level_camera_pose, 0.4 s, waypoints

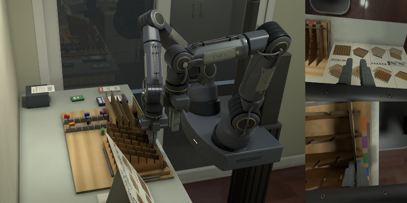R 33 915 1363, 0 100 0, 96 0 28, 3. L 90 642 1051, 0 100 0, 28 0 -96, 14. Base. Camera 987, 2 47 88, 100 -4 0
R508729591500600500596500528003 L523660513500600500528500404014 B500500500

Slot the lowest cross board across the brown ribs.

R508729591500600500596500528018
